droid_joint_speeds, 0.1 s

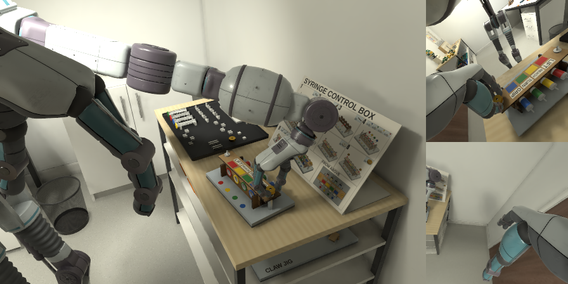R joints 76 68 -35 119 -109 96 -139, 590 -363 534, 0 0 -100, 100 0 0, 119, tips 21 -14 152, 30 130 154, 6 130 155. L joints 83 1 -73 9 91 -107 -146, 789 136 105, 1 1 -100, 90 43 1, 16, tips 21 -40 153, 34 -78 155, 9 -76 154. Torso joints 557. Base. Camera 770 -581 729, -16 82 -54, 99 15 -7

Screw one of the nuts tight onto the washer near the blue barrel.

[0.01, -0.01, 0.00, 0.00, -0.01, 0.01, 0.01, 0.00, 0.000, 0.000, 0.000, 0.000, 0.000, 0.000, 0.000, 0.000, 0.000, -0.01, 0.01, 0.00, 0.01, 0.00, 0.02, -0.01, 0.99, 0.000, 0.020, 0.010, 0.004, -0.037, 0.011, 0.001, -0.026, 0.012, 0.000, 0.000, 0.000, 0.00]
